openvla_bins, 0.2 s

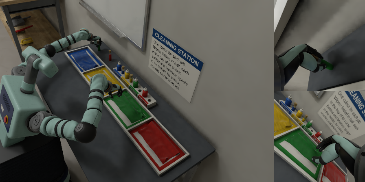R -125 29 1286, -1 70 71, 81 -41 42, 27, tips 13 19 104, 18 59 105, 3 59 105. L -323 -389 1867, 8 60 80, -63 65 -43, 15, tips 13 -25 104, 17 -52 105, 3 -52 105. Base. Camera 1066, 7 -73 -68

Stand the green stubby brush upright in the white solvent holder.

128 128 128 128 128 128 85 128 128 128 128 128 128 128 128 128 128 122 121 128 128 128 0 128 128 128 128 128 128 128 128 128 128 128 128
